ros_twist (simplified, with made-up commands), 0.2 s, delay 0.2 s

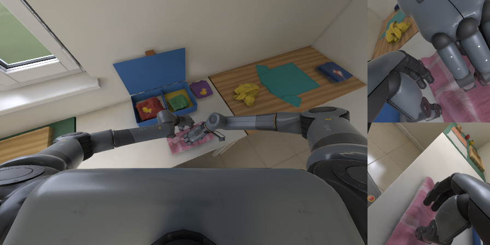R 354 -59 59, 8 8 -99, -39 92 4, 40, tips 17 19 124, 26 75 124, 6 75 125, -15 75 121. L 440 -17 57, 3 -3 -100, -38 92 -4, 39, tips 16 -19 124, 26 -74 124, 6 -75 125, -15 -75 121. Base. Head 0 63. Camera 113 0 780, 45 0 -89, 0 -100 0

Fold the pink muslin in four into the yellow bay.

right_twist: {linear: {x: 0.001, y: -0.001, z: -0.032}, angular: {x: 0.00, y: 0.00, z: 0.00}}
right_gripper: {position: 0.040}
right_thumb: {thumb_x: 0.000, thumb_y: 0.000, thumb_z: 0.000}
right_index: {index_x: 0.000, index_y: 0.000, index_z: 0.000}
right_middle: {middle_x: 0.000, middle_y: 0.000, middle_z: 0.000}
right_ring: {ring_x: 0.000, ring_y: 0.000, ring_z: 0.000}
left_twist: {linear: {x: -0.003, y: -0.001, z: -0.031}, angular: {x: 0.00, y: 0.00, z: 0.00}}
left_gripper: {position: 0.039}
left_thumb: {thumb_x: 0.000, thumb_y: 0.000, thumb_z: 0.000}
left_index: {index_x: 0.000, index_y: 0.000, index_z: 0.000}
left_middle: {middle_x: 0.000, middle_y: 0.000, middle_z: 0.000}
left_ring: {ring_x: 0.000, ring_y: 0.000, ring_z: 0.000}
cmd_vel: {linear: {x: 0.000, y: 0.000}, angular: {z: 0.00}}
head: {pan: 0.00, tilt: 0.00}
